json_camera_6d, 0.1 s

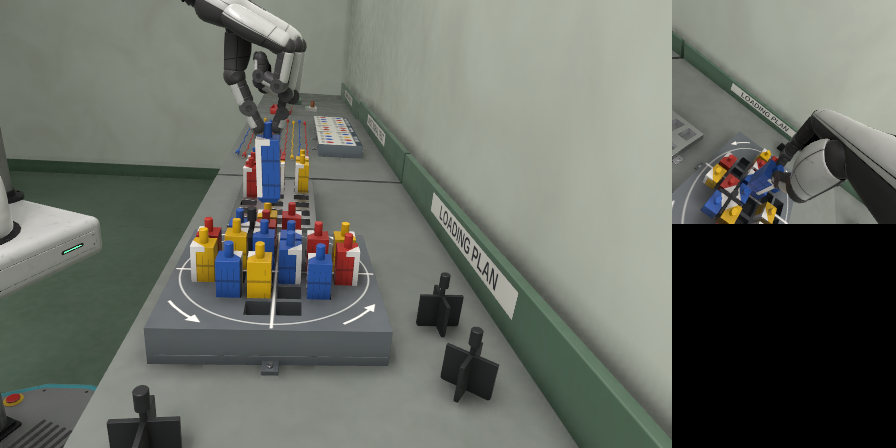R -102 -157 721, 0 91 41, 99 -7 15, 1, tips 21 49 176, 23 78 179, 9 64 89, -14 60 80, -31 59 72. Camera 443, 7 -92 -37
{"arm": {"position": [-0.102, -0.157, 0.721], "rotation": [-0.164, -0.406, 0.899, 0.986, -0.066, 0.150], "gripper": 0.001, "thumb": [0.021, 0.049, 0.176], "index": [0.023, 0.078, 0.179], "middle": [0.009, 0.064, 0.089], "ring": [-0.014, 0.060, 0.080], "little": [-0.031, 0.059, 0.072]}}

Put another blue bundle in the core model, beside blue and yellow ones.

{"arm": {"position": [-0.105, -0.125, 0.700], "rotation": [-0.163, -0.398, 0.903, 0.987, -0.060, 0.151], "gripper": 0.000, "thumb": [0.023, 0.064, 0.172], "index": [0.026, 0.062, 0.173], "middle": [0.009, 0.064, 0.089], "ring": [-0.014, 0.061, 0.079], "little": [-0.030, 0.059, 0.073]}}
